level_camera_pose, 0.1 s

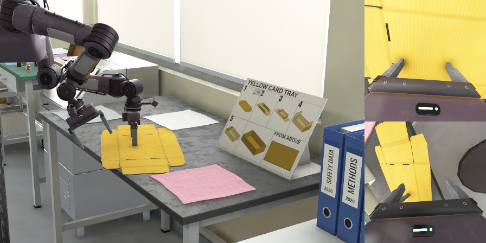R -318 645 2010, 47 88 6, -87 47 -12, 110. L -193 708 2204, 0 100 0, 14 0 -99, 110. Base. Camera 1523, 0 28 96, 100 0 0
R420661753547588506413547488110 L452677801500600500514500401110 B500500500

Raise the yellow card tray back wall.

L449677801500600500514500401110
